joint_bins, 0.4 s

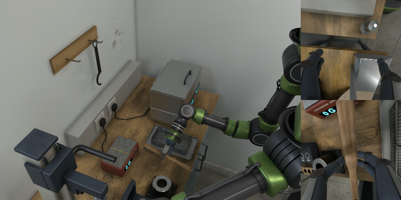R joints -7 0 100 57 -79 98, 511 -33 92, 19 32 -93, -5 -94 -34, 23, tips 0 -20 144, 12 21 146, -12 20 146. L joints 42 64 22 -28 -115 -47, 529 683 204, 0 0 -100, -100 0 0, 126, tips 0 75 145, 12 -74 147, -12 -74 147. Torso joints 761. Camera 249 742 1166, 30 -69 -66, -92 -40 0

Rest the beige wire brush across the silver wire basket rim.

139 109 137 163 173 118 17 128 128 128 128 128 128 128 128 128 128 128 127 128 128 128 255 128 128 128 128 128 128 128 128 128 128
